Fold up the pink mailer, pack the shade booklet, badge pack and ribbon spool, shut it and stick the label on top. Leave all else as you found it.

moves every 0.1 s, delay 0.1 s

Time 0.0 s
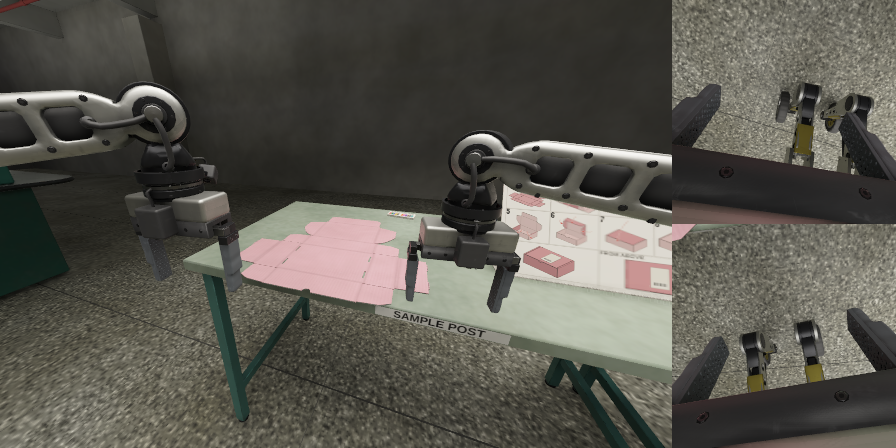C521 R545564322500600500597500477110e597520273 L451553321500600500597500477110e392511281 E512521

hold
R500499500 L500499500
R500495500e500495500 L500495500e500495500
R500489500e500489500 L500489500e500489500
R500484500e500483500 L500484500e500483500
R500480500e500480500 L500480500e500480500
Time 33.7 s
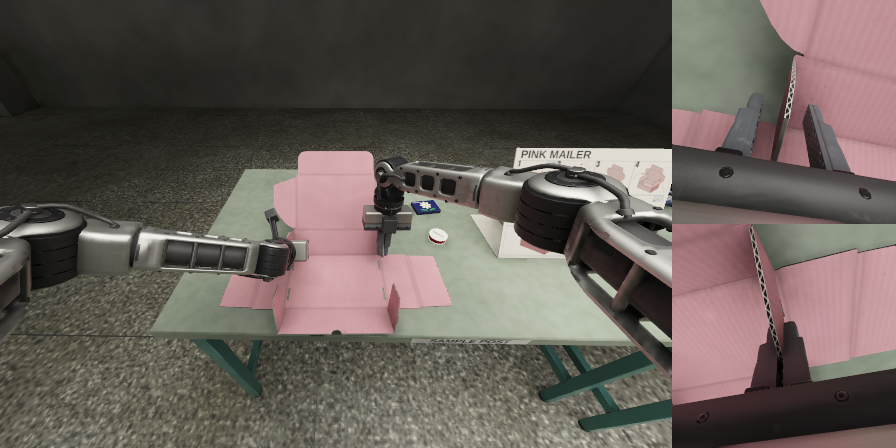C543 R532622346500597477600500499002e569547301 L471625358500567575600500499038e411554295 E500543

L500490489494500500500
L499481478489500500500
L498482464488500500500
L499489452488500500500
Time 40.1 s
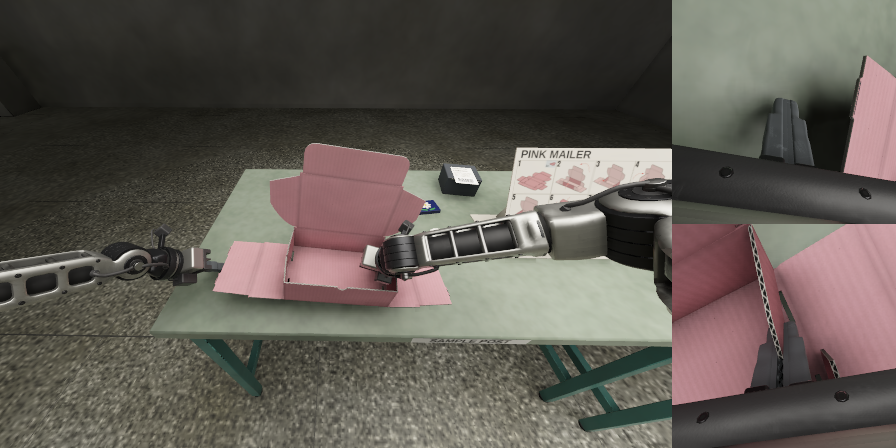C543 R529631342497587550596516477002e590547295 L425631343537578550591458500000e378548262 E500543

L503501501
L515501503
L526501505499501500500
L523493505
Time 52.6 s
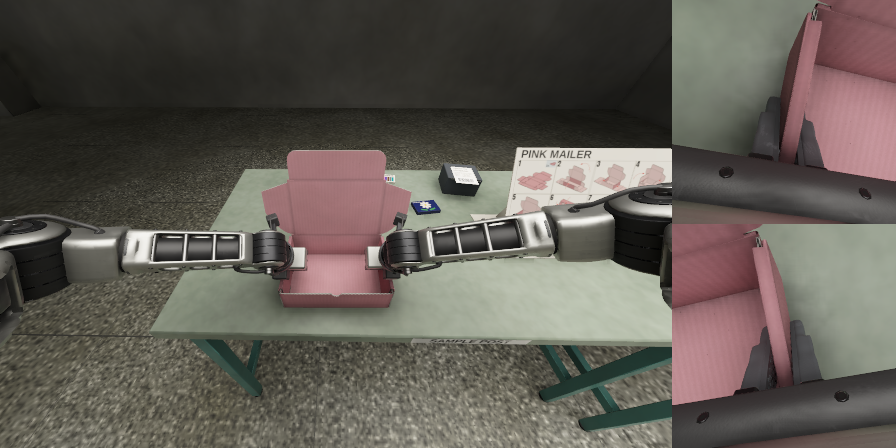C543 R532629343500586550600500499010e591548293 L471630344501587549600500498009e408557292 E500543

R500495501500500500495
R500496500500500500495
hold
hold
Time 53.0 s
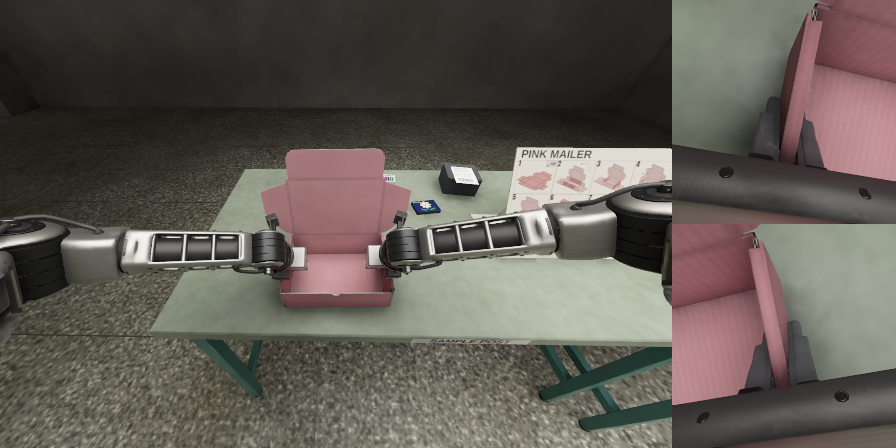C543 R532628343502587550600499498009e591547293 L471630344502587549600499498009e408557292 E500543

hold
R499505500500500502506
R499511500
R500514500
R500518500
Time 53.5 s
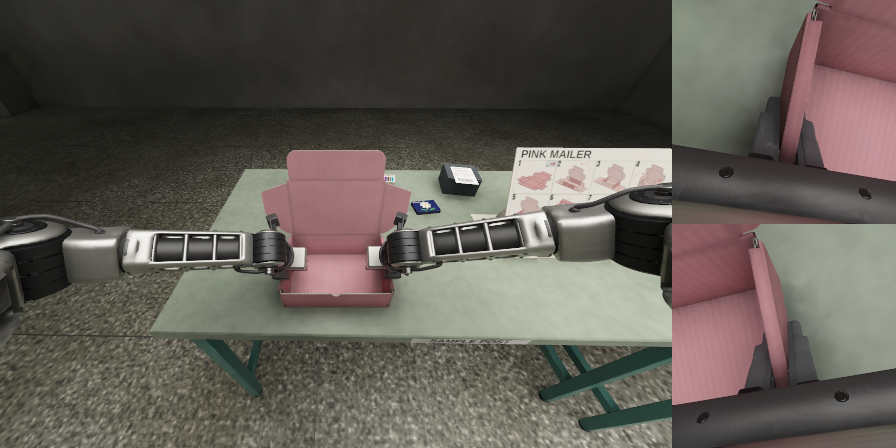C543 R532629343500587550600500499009e591548293 L471630344500587549600500499009e408557292 E500543

R500520500
R501522500
hold
hold
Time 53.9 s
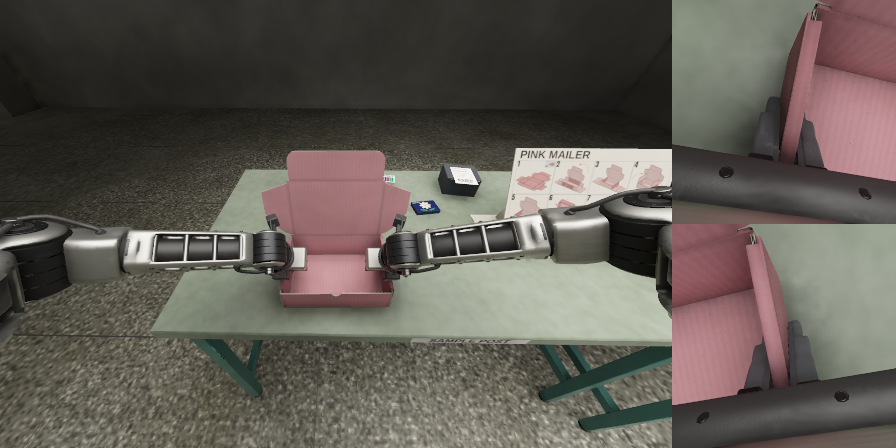C543 R532630344500586550600500499010e591549294 L471630344500587549600500499009e408557292 E500543

R501516500500500500500
hold
hold
R500516500
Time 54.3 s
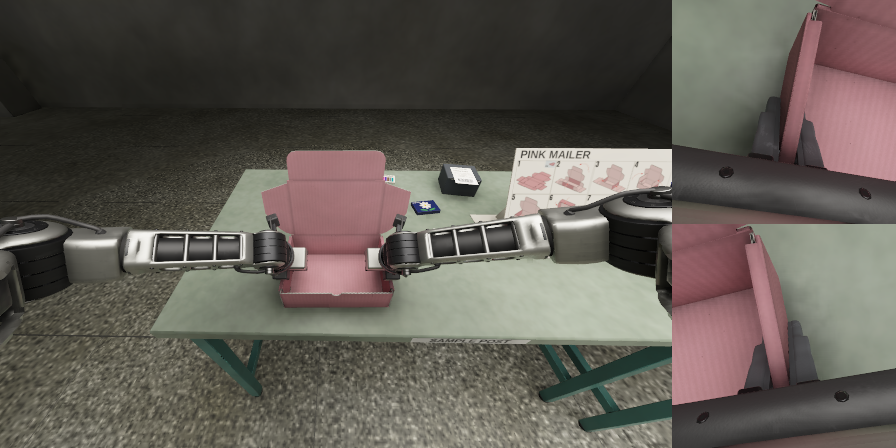C543 R532631344500586550600500499009e591549294 L471630344500587549600500499009e408557293 E500543

hold
hold
hold
hold
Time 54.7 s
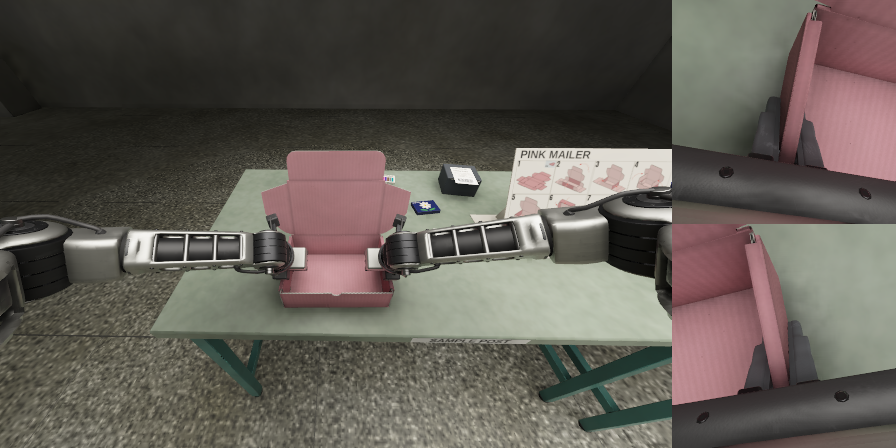C543 R532631344501586550600500499009e591549294 L471630344500587549600500499009e408557293 E500543

hold
hold
R501516500500500499512
R501516500500500498500
R502517500500500495500
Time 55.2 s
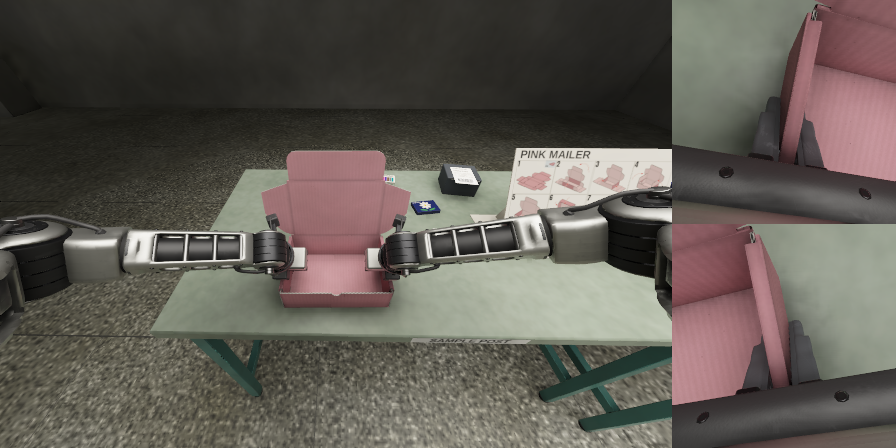C543 R532631344501586550600500499012e591549294 L471630344500587549600500499009e408557292 E500543

R502518500501500493500
R501519501
R500520501
R500520501
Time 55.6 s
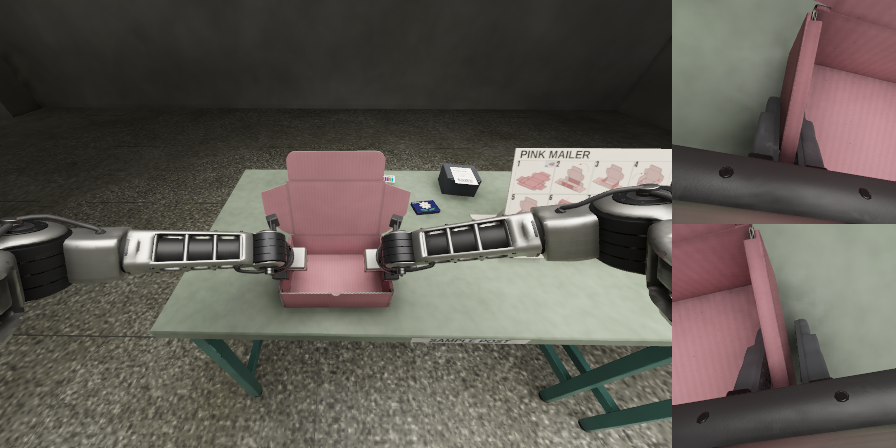C543 R533631344505588548600495499021e589549295 L471630345500587549600500499009e408557293 E500543

R501519501 L500504500501501500513
R500511501503501499500 L501505500501500502500
R500502501503501501500 L501504500501500503500
R499492501503501503500 L502495499500500501500
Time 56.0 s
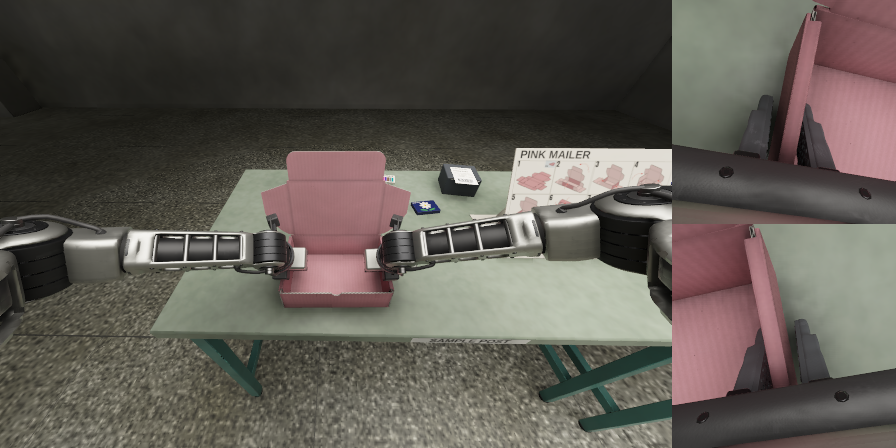C543 R533631343504588547600496500021e589548295 L471630344499587550600501499022e409557293 E500543

R499484502503501503500 L502486499501500498500
R499486501 L500487500501500498500
hold
R500500500501500500500
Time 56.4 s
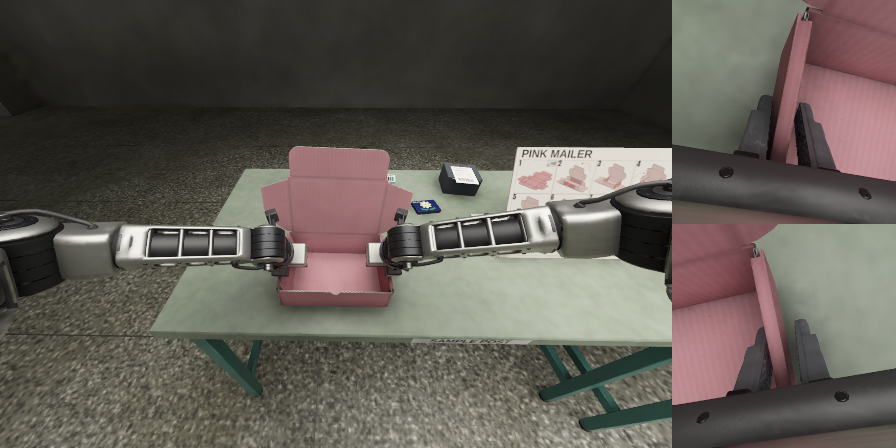C543 R532626343501587549600500499021e592546293 L471626344501587550600500499022e407555292 E500543

hold
hold
hold
hold
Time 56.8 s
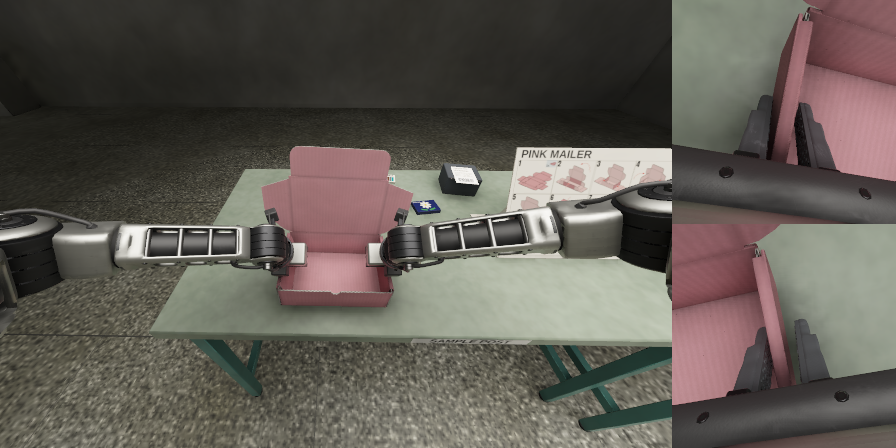C543 R532626343501587550600500499021e592546293 L471626344501587550600500499022e407555292 E500543

hold
R500501499
hold
R501501500
hold
R500501501500500500496 L501501500500500500496
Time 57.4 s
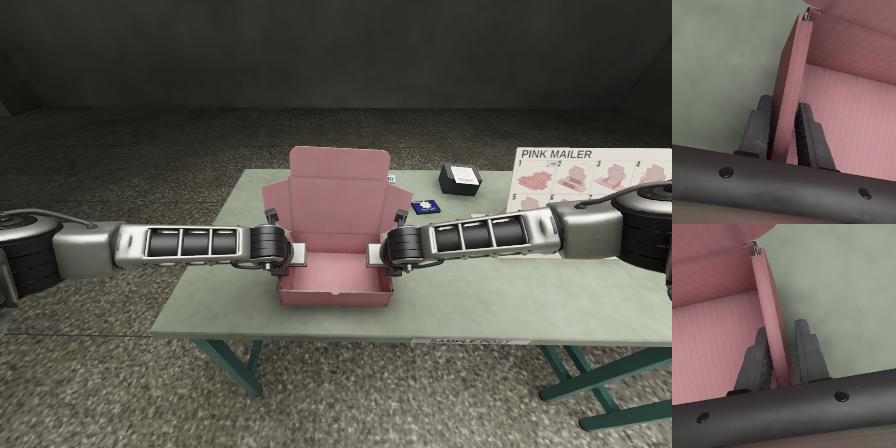C543 R532626343501587550600500499021e592546293 L471626344501587550600500499022e407555292 E500543

R500503501 L500502501
L500503501500500500496
R500502500500500500496 L500502501
L500501500500500500496
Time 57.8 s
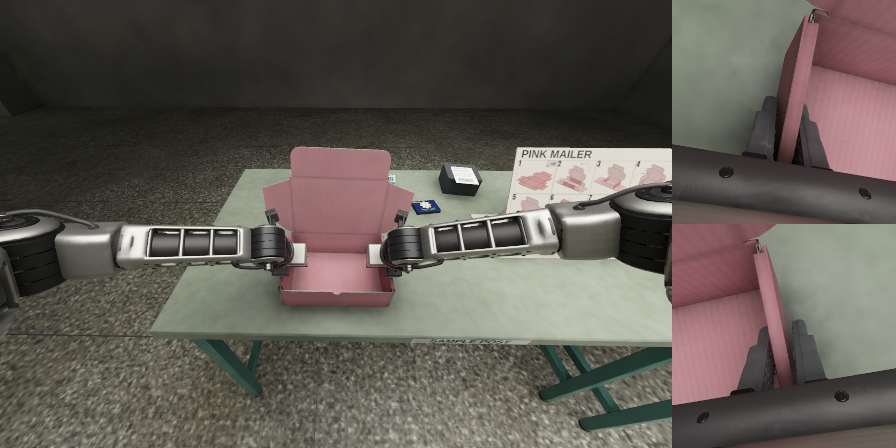C543 R532627343501587550600500499017e592547293 L471627344500587550600500499015e407555292 E500543

R500502500500500500497 L500501500
L500502500500500500497
R500504500500500500497 L500503500
R500506500 L501505500500500500497
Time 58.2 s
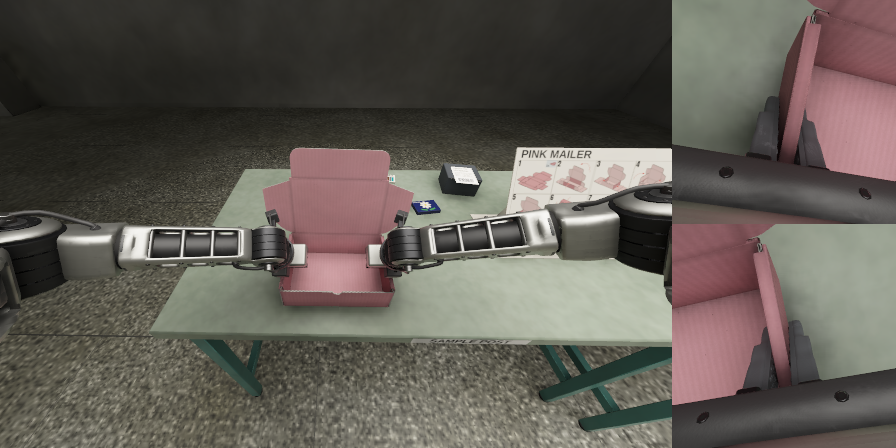C543 R532628343501587550600500499011e592547293 L471627344500587550600500499011e408556292 E500543

R500511500 L501507500
R501516500 L502511500
R501520500 L502513500
R501520499 L502515500
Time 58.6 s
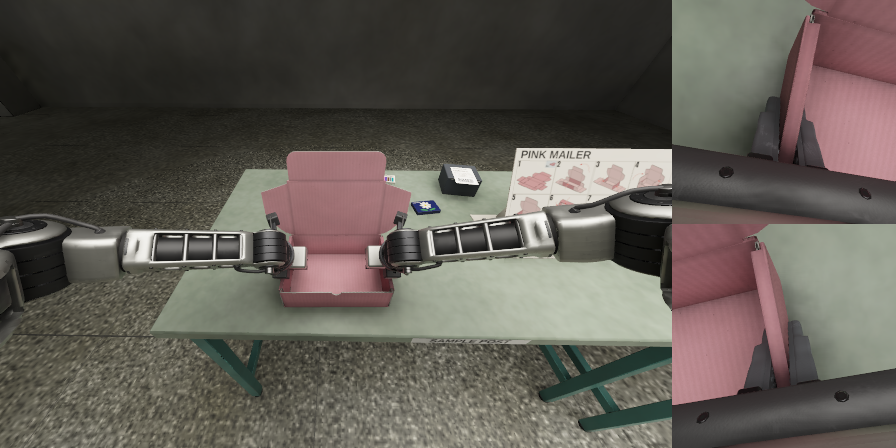C543 R532629344500586551600500499010e592548293 L471630345500586550600500499009e408557292 E500543

R501518499 L502517499
R501517500 L502516499
R501517500
hold
